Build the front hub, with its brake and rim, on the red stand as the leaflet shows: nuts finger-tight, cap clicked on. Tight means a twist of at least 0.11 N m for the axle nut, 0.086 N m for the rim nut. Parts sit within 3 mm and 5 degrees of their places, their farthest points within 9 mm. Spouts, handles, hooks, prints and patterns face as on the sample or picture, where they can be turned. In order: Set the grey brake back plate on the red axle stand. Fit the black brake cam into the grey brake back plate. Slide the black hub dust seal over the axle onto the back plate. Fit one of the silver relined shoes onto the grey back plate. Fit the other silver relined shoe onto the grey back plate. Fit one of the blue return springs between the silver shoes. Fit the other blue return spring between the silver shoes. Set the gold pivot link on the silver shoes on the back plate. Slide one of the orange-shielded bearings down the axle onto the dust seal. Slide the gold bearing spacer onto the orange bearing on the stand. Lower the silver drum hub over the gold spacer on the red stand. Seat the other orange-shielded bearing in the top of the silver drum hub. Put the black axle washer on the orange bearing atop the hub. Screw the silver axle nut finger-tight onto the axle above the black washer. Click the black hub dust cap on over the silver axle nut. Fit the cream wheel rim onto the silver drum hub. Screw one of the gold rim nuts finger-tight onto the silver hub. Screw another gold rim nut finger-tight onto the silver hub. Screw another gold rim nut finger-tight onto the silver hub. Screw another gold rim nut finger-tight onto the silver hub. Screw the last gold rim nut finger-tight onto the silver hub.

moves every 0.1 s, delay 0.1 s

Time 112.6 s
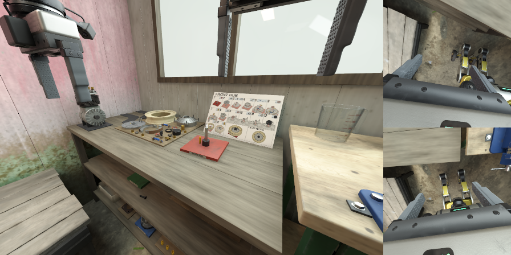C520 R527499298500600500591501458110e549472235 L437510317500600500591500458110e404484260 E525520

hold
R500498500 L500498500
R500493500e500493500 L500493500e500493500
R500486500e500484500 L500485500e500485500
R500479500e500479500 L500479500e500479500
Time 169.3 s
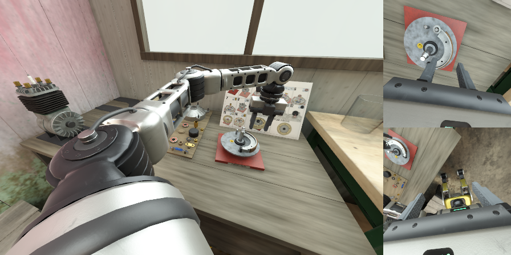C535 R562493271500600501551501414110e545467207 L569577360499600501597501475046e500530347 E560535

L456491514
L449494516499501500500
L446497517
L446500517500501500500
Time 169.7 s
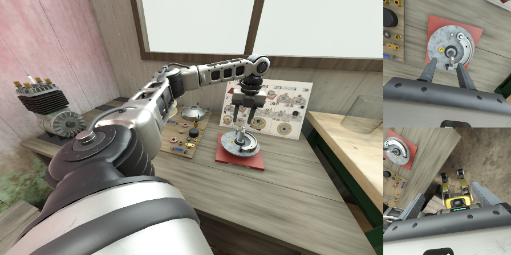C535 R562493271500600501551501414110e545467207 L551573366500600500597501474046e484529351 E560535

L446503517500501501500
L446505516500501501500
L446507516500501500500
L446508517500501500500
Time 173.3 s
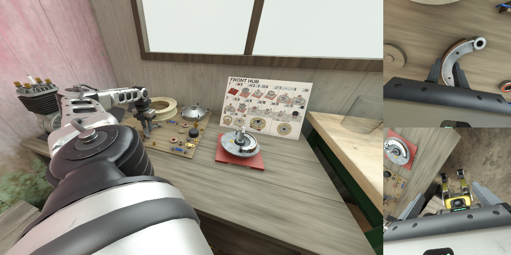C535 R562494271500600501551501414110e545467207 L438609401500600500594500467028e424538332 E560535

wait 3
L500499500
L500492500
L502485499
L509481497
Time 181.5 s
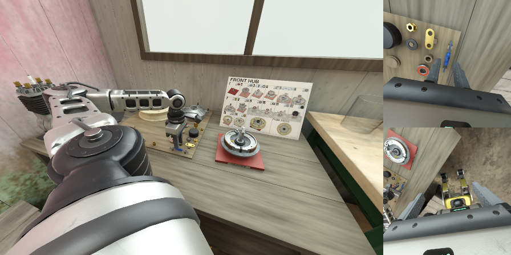C535 R562494271500600501551501414110e545467207 L486600359500600500467500406029e421536329 E560535

L500517500499500500500
L500518500
L500514500
L500508500e502503500
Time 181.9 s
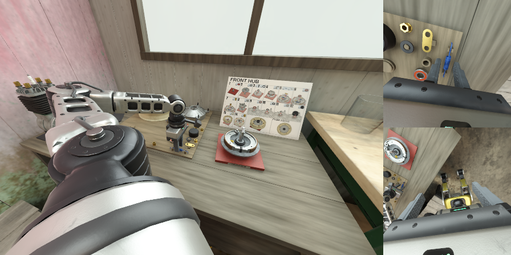C535 R562494271500600501551501414110e545467207 L486606359500600499467499406029e422535330 E560535

L500503500
hold
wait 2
L500500500500500500471
hold
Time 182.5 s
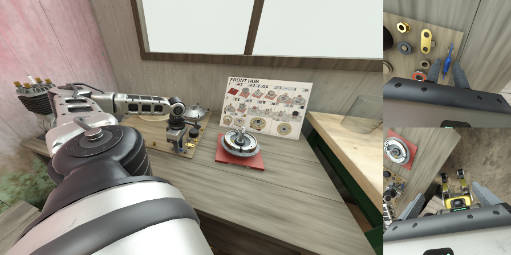C535 R562494271500600501551501414110e545467207 L486607359500600499467499406029e422536330 E560535

hold
hold
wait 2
L500498500
L500490500
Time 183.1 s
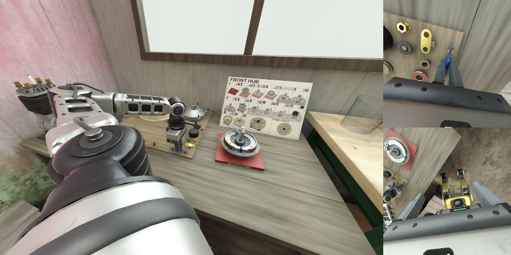C535 R562494271500600501551501414110e545467207 L486607359500600499467499406010e422536330 E560535

L502482500
L507477501500499500500
L514475503
L526473505500499500500
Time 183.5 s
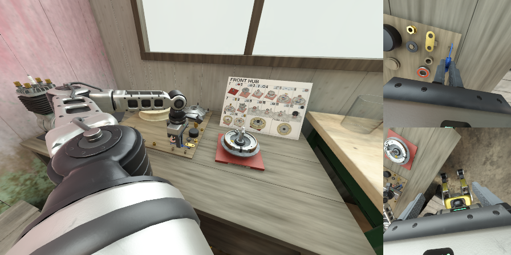C535 R562494271500600501551501414110e545467207 L488601359500600500468500405010e422536330 E560535

L537472506500499500500
L543472507500499500500
L545473507500498500500
L545475507
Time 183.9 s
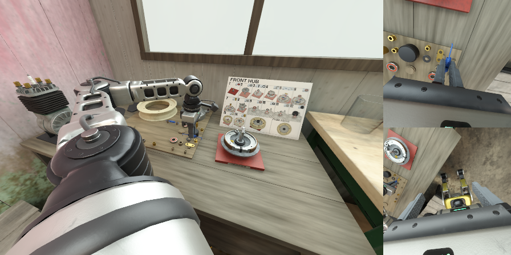C535 R562494271500600501551501414110e545467207 L502589362500600500469500405010e433536339 E560535

L545476508500499500500
L546477508500498500500
L547478508e547490514
L547480508501499500500e548488511
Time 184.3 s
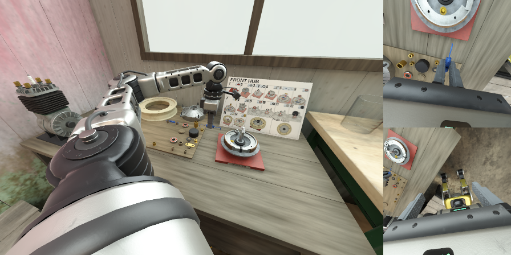C535 R562494271500600501551500414110e545467207 L524577365500600499472499404010e452534348 E560535

L548482508501498500500e547489507
L549489508e550491504
L549498508
L543515508501499499500
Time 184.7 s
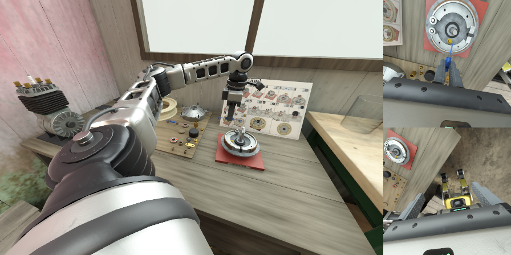C535 R562494271500600501551500414110e545467207 L544571369499600499474499404010e473529352 E560535

L535530507501498499500
L525539505
L517541503
L508535502
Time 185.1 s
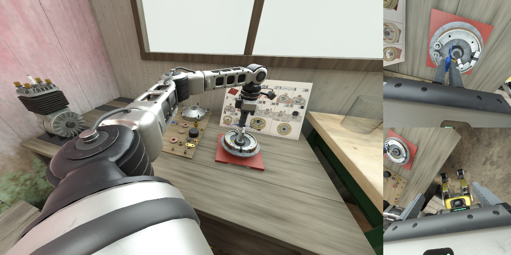C535 R562494271500600501551500414110e545467207 L558584371499600500475500403010e488532351 E560535

L503525501
L500512500
L499504500
hold
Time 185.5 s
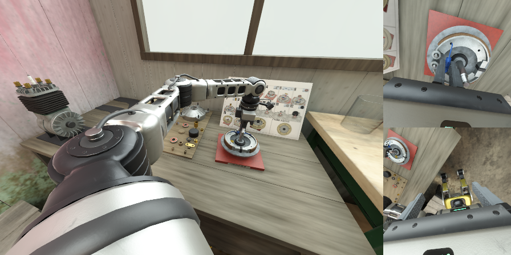C535 R562494271500600501551501414110e545467207 L560592371500600500475500403010e491536350 E560535

hold
hold
L499500501499500500500
L499501501
L499502500
